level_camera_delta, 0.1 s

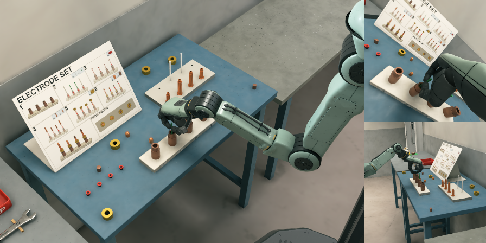R -35 1308 1164, -7 99 9, -73 -11 68, 0, tips 22 44 128, 26 64 130, 8 54 76, -14 51 68. Base. Camera 1402, 0 74 68, 100 0 0

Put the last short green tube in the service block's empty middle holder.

R500502500500500500501t501505498i501497498m500500500r500499500 B500500500
